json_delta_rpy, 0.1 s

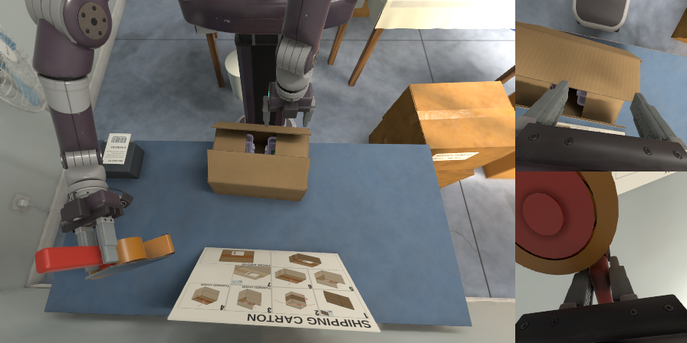R 702 -298 348, 91 41 0, -40 90 17, 26. L 342 55 256, 1 0 -100, 0 100 0, 92. Base. Camera 695 0 825, -34 -3 -94, -3 100 -2

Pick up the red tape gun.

{"right": {"position": {"x": 0.9, "y": -1.0, "z": -0.8}, "grip": 0.00}, "left": {"position": {"x": 0.7, "y": -0.9, "z": -0.2}}, "base": {"forward": -3.1, "left": 5.2, "turn_left": -0.5}}
